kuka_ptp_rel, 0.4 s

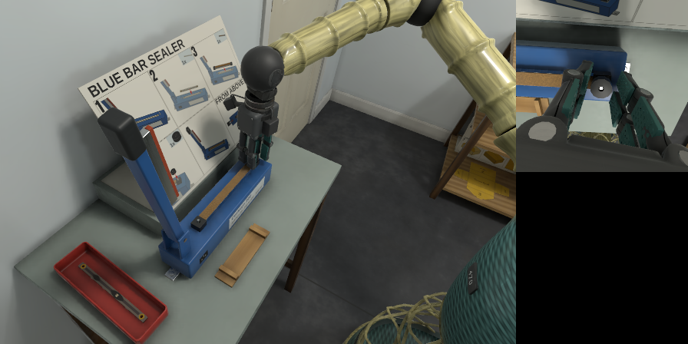R joints 118 38 68 106 -70 -80 -98, 712 -108 98, 0 1 -100, -34 -94 -1, 35. Torso joints 459. Camera 503 452 657, 23 -66 -72, -91 -40 8

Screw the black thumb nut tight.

PTP_REL {A1 -3.19, A2 0.94, A3 4.32, A4 -0.06, A5 -1.96, A6 -2.84, A7 -43.62}
